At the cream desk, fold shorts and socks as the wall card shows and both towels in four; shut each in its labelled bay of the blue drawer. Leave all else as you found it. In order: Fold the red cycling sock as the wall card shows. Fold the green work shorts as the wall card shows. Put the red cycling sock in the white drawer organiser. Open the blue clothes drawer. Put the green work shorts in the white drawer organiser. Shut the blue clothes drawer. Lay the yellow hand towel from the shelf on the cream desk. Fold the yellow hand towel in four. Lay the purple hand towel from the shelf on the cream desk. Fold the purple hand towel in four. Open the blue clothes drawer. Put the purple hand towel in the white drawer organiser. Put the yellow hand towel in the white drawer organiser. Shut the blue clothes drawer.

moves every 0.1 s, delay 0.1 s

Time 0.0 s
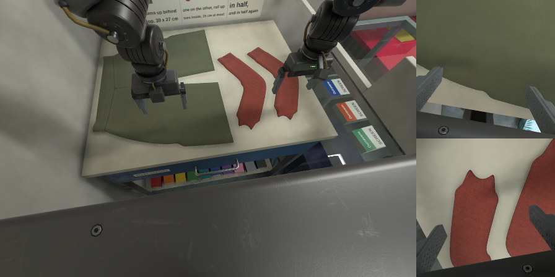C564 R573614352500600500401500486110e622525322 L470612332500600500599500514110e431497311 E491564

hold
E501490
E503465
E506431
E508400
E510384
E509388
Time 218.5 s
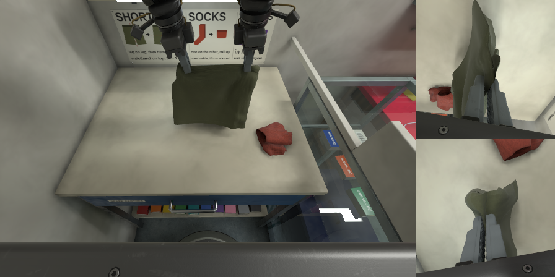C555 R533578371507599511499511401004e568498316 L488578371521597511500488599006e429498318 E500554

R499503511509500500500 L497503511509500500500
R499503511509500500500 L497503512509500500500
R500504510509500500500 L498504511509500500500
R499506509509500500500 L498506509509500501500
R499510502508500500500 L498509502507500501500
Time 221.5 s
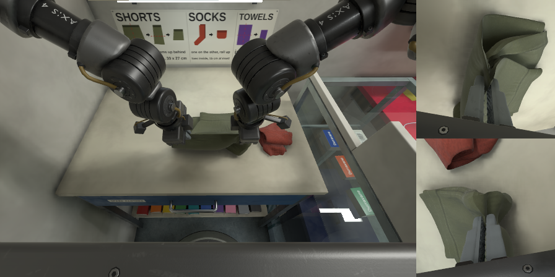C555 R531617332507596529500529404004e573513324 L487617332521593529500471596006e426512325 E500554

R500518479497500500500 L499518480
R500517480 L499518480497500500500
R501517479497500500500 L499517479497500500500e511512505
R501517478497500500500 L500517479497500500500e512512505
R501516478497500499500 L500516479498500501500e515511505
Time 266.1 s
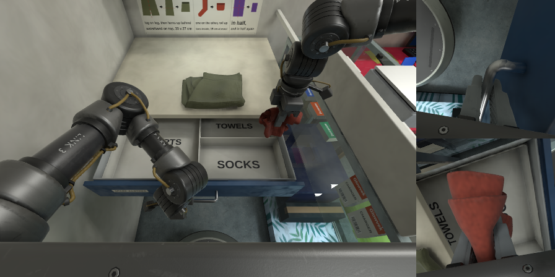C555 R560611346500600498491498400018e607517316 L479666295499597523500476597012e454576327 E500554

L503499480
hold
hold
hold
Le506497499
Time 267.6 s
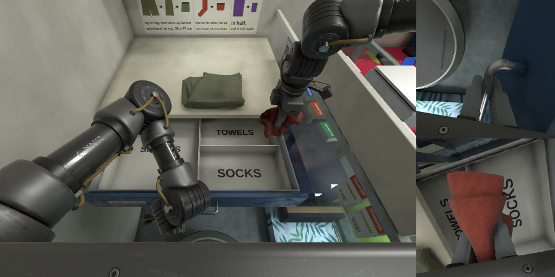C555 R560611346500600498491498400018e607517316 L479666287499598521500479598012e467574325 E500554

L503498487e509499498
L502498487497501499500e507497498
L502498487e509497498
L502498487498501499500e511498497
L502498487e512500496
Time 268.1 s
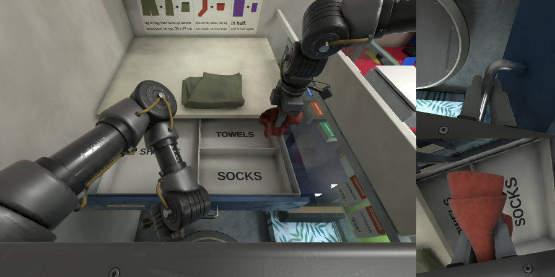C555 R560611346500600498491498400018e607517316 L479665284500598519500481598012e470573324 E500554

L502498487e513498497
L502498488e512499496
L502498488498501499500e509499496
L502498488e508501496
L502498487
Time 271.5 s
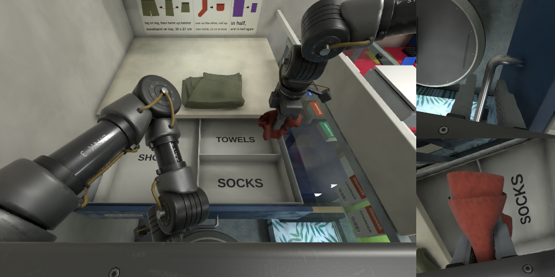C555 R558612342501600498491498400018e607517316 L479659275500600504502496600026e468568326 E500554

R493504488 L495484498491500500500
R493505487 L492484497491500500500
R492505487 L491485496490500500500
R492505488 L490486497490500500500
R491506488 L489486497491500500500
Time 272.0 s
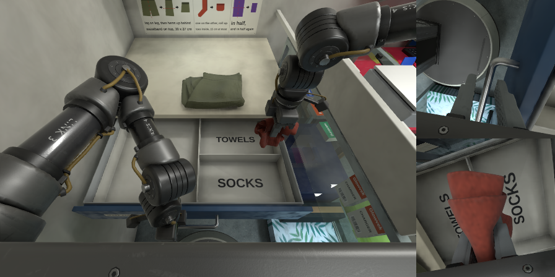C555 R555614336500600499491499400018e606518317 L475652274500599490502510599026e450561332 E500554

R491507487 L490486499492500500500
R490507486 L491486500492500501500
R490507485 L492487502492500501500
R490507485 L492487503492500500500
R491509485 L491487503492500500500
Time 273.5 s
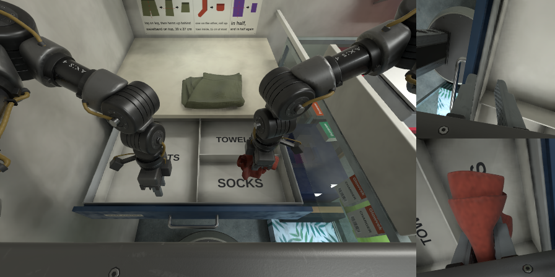C555 R540634316500600500493500400018e591532327 L467632301499598478502522598026e415536330 E500554

R494521491 L503493538504500500500
R495521492 L503492536504500500500
R496520494 L502491534504500500500
R497520495 L502491533505500500500e502488498
R498520497 L503492533505500500500e504489499
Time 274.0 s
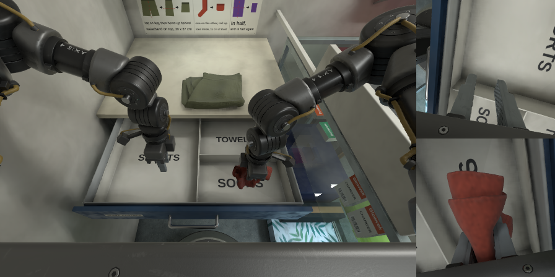C555 R538644312500600500494500400018e586542329 L468628319499599485502515599026e414531329 E500554

R498520497 L504492533505500500500e505490499
R499520498 L505492533504500500500e506492500
R499521499 L505493533504500500500e507493500
R499520499 L505492533504500500500
R500521499 L505493533505500500500
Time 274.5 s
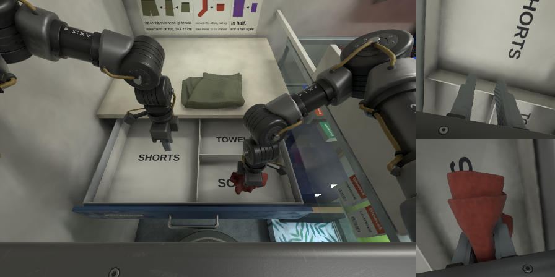C555 R537655311500600500494500400018e585552330 L471624337500600492502508600026e417527328 E500554

R500520499 L505492533505500500500
R499520499e498515500 L504493533505500500500
R499519499 L504492531504500500500
R500513499 L503495520
hold
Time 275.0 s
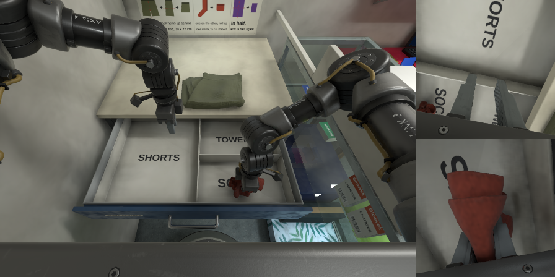C555 R537664311500600500494500400018e584560330 L473621351500600498502502600026e422525329 E500554

R500500499
hold
hold
hold
hold
hold
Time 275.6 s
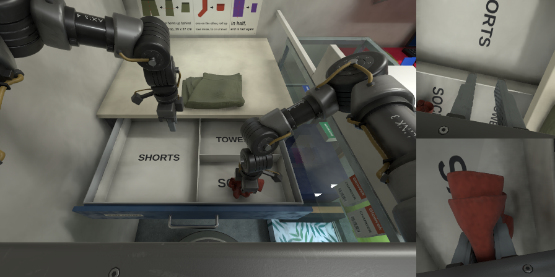C555 R537664311500600500494500400018e584560330 L473621351500600499502501600026e422526329 E500554

hold
R500500500
R500502500
R500505500
R500506500
R500506500
R500506501
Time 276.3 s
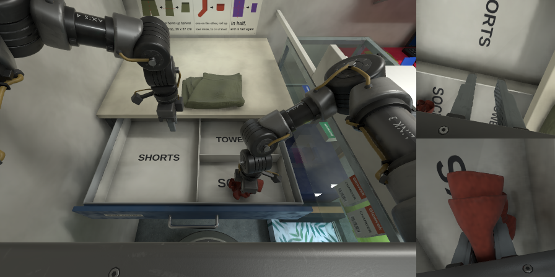C555 R537667311500600500494500400018e584562330 L473621351500600499502501600026e422526329 E500554

R500506501
R500506501
R500506500
R500506500
R500506500
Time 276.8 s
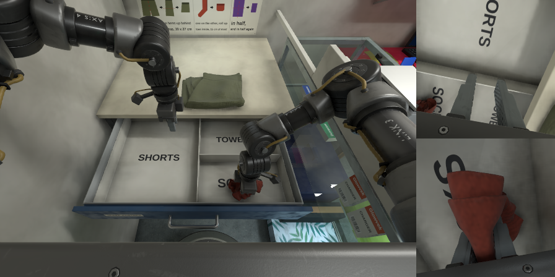C555 R537670311500600500494500400018e584565329 L473621351500600499502501600026e422526329 E500554

R500506500
R500506500
R500507500
R500499499
hold
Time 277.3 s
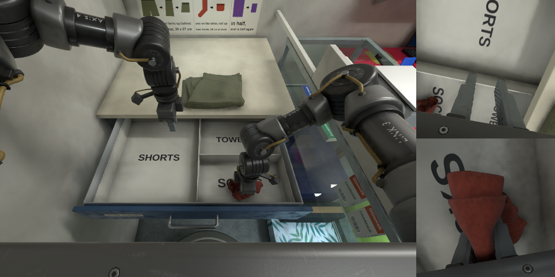C555 R537671312500600500494500400018e584566329 L473621351500600499502501600026e422526329 E500554

hold
hold
hold
hold
R500500500
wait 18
R500498500500500500540
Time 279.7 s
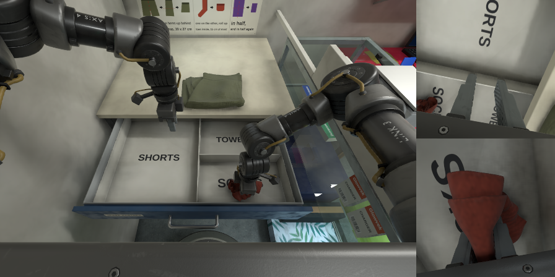C555 R537671311500600500494500400018e584566329 L473621351500600499502501600026e422526329 E500554

R500497500500500500540
R500496501500500500540
R500497503500500500540
R500497504500500500540
R500497504500500500540
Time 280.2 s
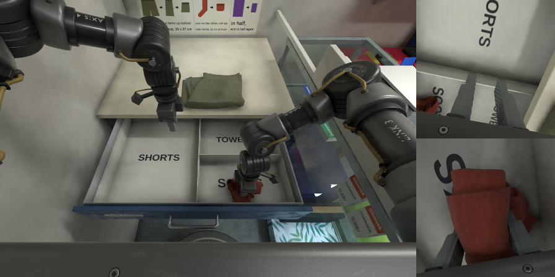C555 R537669312500600500494500400058e584565329 L473621351500600499502501600026e422526329 E500554

R500496503500500500532
R500496502
R500497501
hold
hold
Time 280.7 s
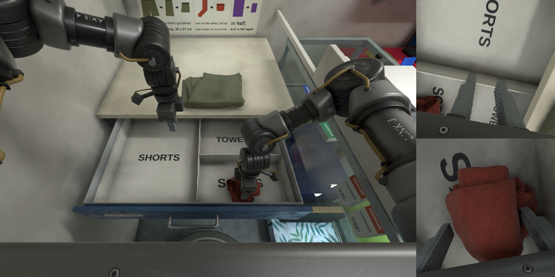C555 R537668313500600500494500400090e584563329 L473621351500600499502501600026e422526329 E500554

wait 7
R500493500
R500485500
R500481500
R500481500
R500482500
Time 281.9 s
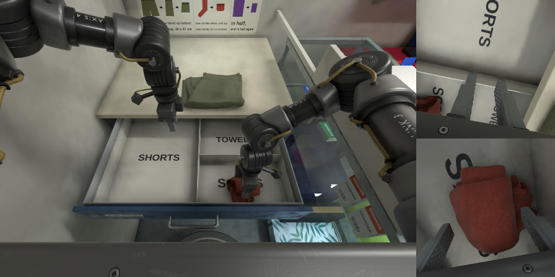C555 R537661313500600500494500400090e585558330 L473621351500600499502501600026e422526329 E500554

R500482500
R500482501
R500481502e500480501
R500477504500499500500
R500473507
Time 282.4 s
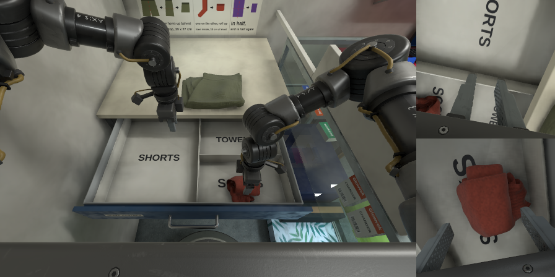C555 R537653314500600500494500400090e585550330 L473622351500600499502501600026e422526329 E500554

R500472509500498500500
R500471512500498500500
R501472513500498500500
R500473515500498500500
R500475517500498500500
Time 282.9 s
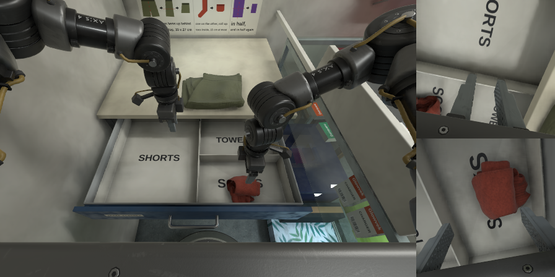C555 R537637321500600500498500400090e588538329 L473622351500600499502501600026e422526329 E500554

R500475520500498500500
R500476525
R500477531e501478494
R499480536e498483496
R499483539e497487497
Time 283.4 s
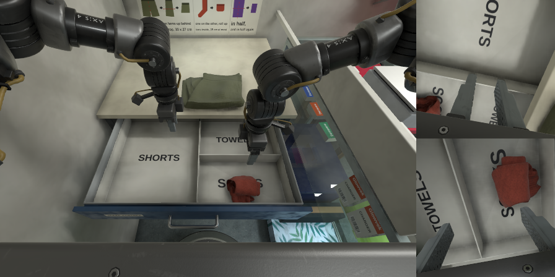C555 R537626335500600500499500400090e590527326 L473621351500600499502501600026e422526329 E500554

R499486540
R499488540
R499487541
R499488538
R499492525
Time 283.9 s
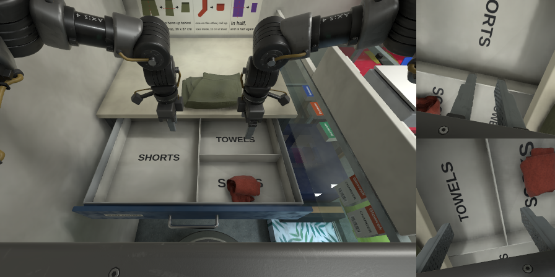C555 R537620353500600500499500400090e586524326 L473621351500600499502501600026e422525329 E500554

hold
hold
R501500499
hold
hold
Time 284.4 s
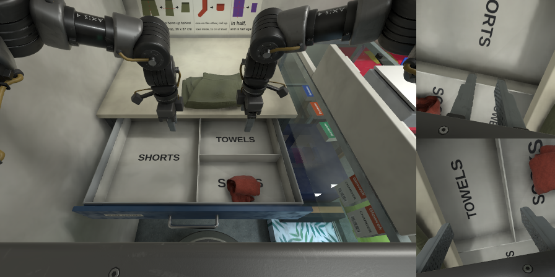C555 R537619356500600500499500400090e585524326 L473621351500600499502501600026e422525329 E500554

R498499512501501502472 L504498513501500500536
R498497524502501504500 L509496526502500500500
R498495531503502505500 L512493533503500500500
R498495531503502505500 L512493534503499500500
R497494531503502505500 L512492533503499500500
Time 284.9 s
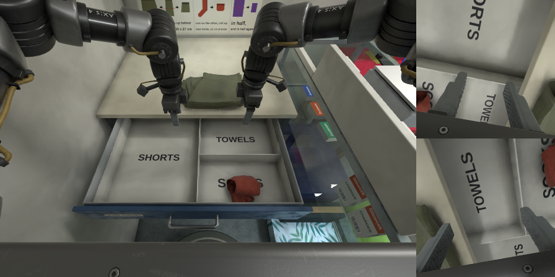C555 R536617366494600503497503400078e584525327 L477619362500600501502499600062e429525329 E500554

R496494530503501505500e493501502 L511493533503500500500
R497495531503501505500 L511495533504500500500
R497498531503502505500 L511498533504500500500
R497503531503502505500 L512502534504499500500
R497507529502502505500 L510506533
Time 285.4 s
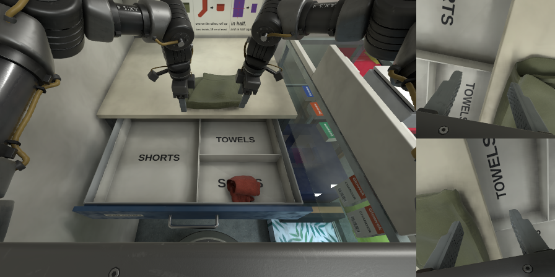C555 R535616382486599508494507400062e580529328 L482617379500600507501493600062e443528331 E500554

R497509525502501503500 L508509528502500500500
R497510521 L506510523
R497512518 L505511519
R497513517 L504512518
R498516515 L504515517
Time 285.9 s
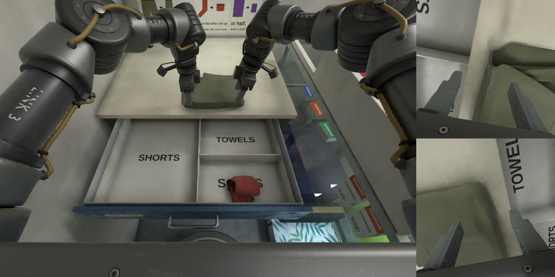C555 R534622392483598509493508401062e572536331 L486622391500600508501492600062e457537330 E500554

R499517513 L504517514
R499517508 L502516509
R499514504 L501514504
R500513500 L500513501
R501514499 L500513500
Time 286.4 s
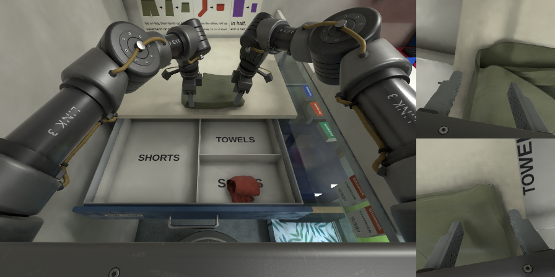C555 R533630396483598509493508401062e566543332 L487630395500600509501491600062e465547329 E500554

R501515499 L500515499
R500513500 L500514499
R499509499 L499509499
L499503500
hold
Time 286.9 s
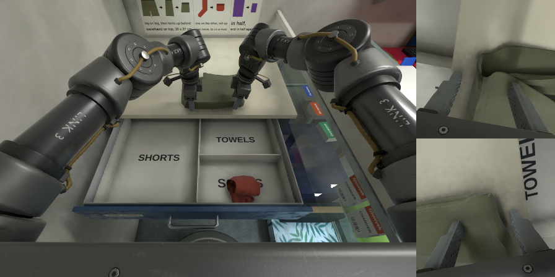C555 R533635396483598510493509401062e566547332 L487635394500600509501491600062e465551329 E500554

hold
hold
hold
hold
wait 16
R500501502 L503501502
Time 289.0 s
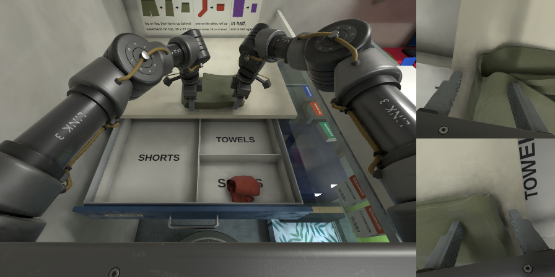C555 R533635396483598510493509401062e566547332 L487635394500600509501491600062e465551329 E500554

R500502505 L505502505
R500503504 L505503505
R500503502 L502503503
R499504500 L501504501
R499504500 L500503500
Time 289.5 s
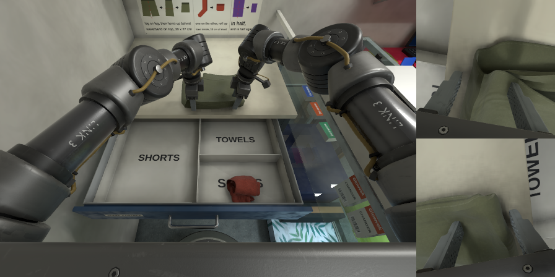C555 R533636397483598510493509401062e563549332 L488636396500600509501491600062e469555328 E500554

R499504500 L500504500
R500503501 L500503500
R499503501 L500504500
L500503500
R499502500 L500504499500499499500
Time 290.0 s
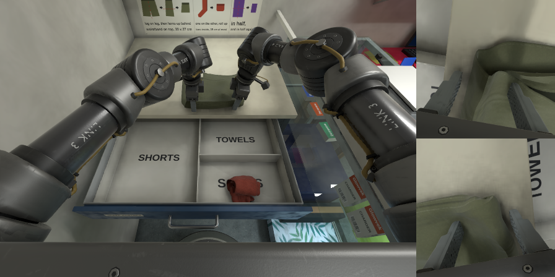C555 R533637398483598510493509401062e562550332 L488638396500600509501491600062e469556328 E500554

R500502500
R500503500
L500503500
hold
R499503500 L500503499
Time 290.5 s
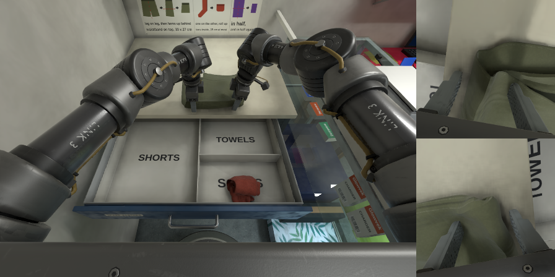C554 R533638398483598510493509401062e562550332 L488638397501600509500491600062e469556328 E500554

L500504499
hold
R500502500499500500500
L500503499
hold
hold
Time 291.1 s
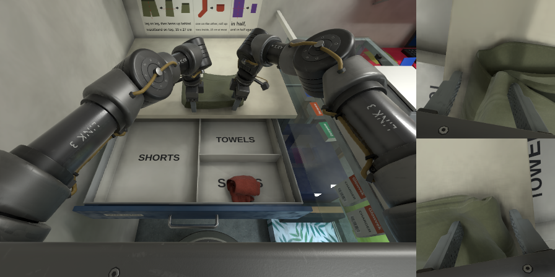C554 R533638398483598510492509401062e562551332 L488638397501600510500490600062e469556328 E500554

hold
R500503500499500500460 L500503499499501500460
R500503500499500500460 L500503499499501501460
R499503500499500500460 L500503499499500501460
R500502500 L500504498499500500490
L500504498499500500490
L500504499499500500490
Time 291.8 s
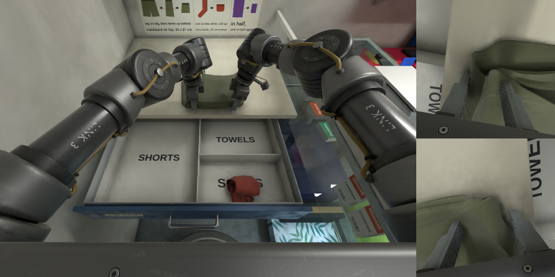C554 R533638398483598510492509401052e562551332 L488638397500600510501490600040e469556328 E500554

R499503500500500500490 L500504499499500500490
R500503499500500500490 L500504498498500500490
R500504499499500500490 L500505498498500500490
R500503501499500500490 L500505498499500500490
R499504500499500500490 L500504498499500500490
